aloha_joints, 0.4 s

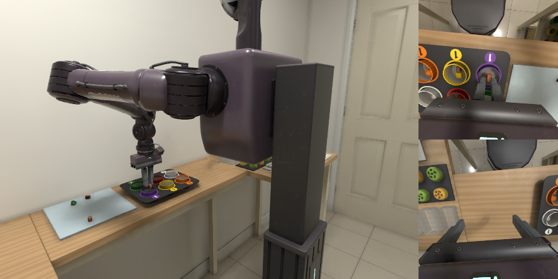R joints 113 61 -120 110 -77 8 139, 445 -300 142, 0 1 -100, 3 100 1, 110. L joints 98 31 -113 106 -70 1 162, 437 114 75, 0 0 -100, 4 100 0, 12. Torso joints 790. Base. Camera -316 565 442, 66 -71 -23, -74 -68 -2
[1.702, 0.545, -1.970, 1.851, -1.224, 0.013, 2.821, 0.11, 1.981, 1.058, -2.095, 1.916, -1.346, 0.131, 2.424, 1.00, 0.790, 0.000, 0.000, 0.000]

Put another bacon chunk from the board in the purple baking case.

[1.697, 0.550, -1.973, 1.850, -1.220, 0.007, 2.816, 0.09, 1.981, 1.058, -2.095, 1.916, -1.346, 0.131, 2.424, 1.00, 0.790, 0.000, 0.000, 0.000]
